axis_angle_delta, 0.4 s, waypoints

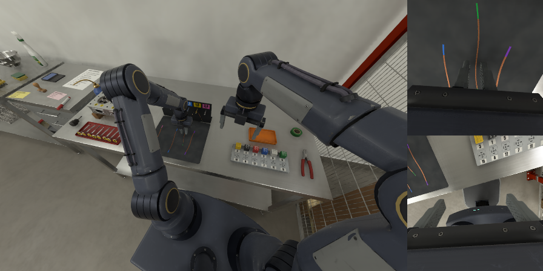R 374 49 1160, 0 0 -100, 0 -100 0, 110. L 460 359 886, 0 0 -100, 22 -98 0, 18. Camera 40 33 1546, 54 25 -80, 42 -91 0

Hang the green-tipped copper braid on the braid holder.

right position: 0.0 0.0 0.0; rotation: 0.69 -0.72 -0.05 0.1
left position: 0.3 -0.1 -1.5; rotation: 0.59 -0.77 0.23 0.1
